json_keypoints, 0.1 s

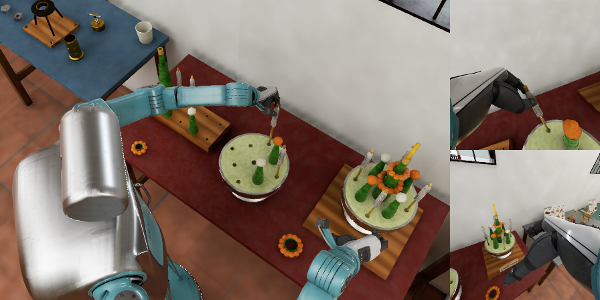R 573 -236 552, 17 55 -82, 96 -29 0, 96, tips 15 -12 123, 21 106 124, 4 106 125. L 618 292 346, 30 -21 -93, -74 -67 -9, 0, tips 22 -36 124, 21 -59 127, 5 -40 64. Camera 165 -466 1533, 18 48 -86, 94 -33 1
{"right": {"points": [553.4, -302.5, 650.1, 517.8, -219.2, 552.3, 628.8, -252.8, 552.1], "thumb": [15.1, -12.0, 123.1], "index": [21.2, 105.6, 124.3], "middle": [4.0, 106.3, 125.3]}, "left": {"points": [581.4, 316.4, 457.4, 610.6, 285.1, 344.9, 625.4, 298.5, 346.8], "thumb": [22.4, -36.2, 123.8], "index": [20.7, -59.4, 126.9], "middle": [5.2, -39.9, 64.4]}}

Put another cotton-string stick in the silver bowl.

{"right": {"points": [553.2, -302.6, 650.1, 517.6, -219.3, 552.3, 628.6, -252.9, 552.1], "thumb": [15.0, -12.0, 123.1]}, "left": {"points": [576.0, 310.8, 455.4, 607.0, 281.2, 342.9, 621.7, 294.5, 345.2], "thumb": [22.9, -47.7, 119.9], "index": [20.2, -49.4, 123.8], "middle": [5.2, -39.9, 64.3]}}
